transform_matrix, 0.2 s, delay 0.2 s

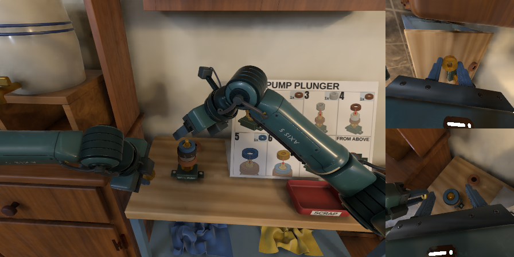R 527 38 174, 45 52 -73, 76 -65 0, 73. L 459 148 72, 52 -10 -85, 84 -11 53, 35. Base. Camera 118 5 441, 84 5 -54, 6 -100 0
right matrix: 0.474 0.759 0.446 0.527 0.550 -0.651 0.524 0.038 0.688 -0.003 -0.726 0.174; gripper: 0.073
left matrix: 0.148 0.839 0.523 0.459 0.988 -0.110 -0.104 0.148 -0.030 0.532 -0.846 0.072; gripper: 0.035
base: 0.000 0.000 0.000

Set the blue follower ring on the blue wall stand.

right matrix: 0.470 0.761 0.446 0.526 0.547 -0.648 0.529 0.039 0.692 -0.005 -0.722 0.166
left matrix: 0.150 0.840 0.522 0.459 0.988 -0.113 -0.102 0.148 -0.027 0.531 -0.847 0.072; gripper: 0.000
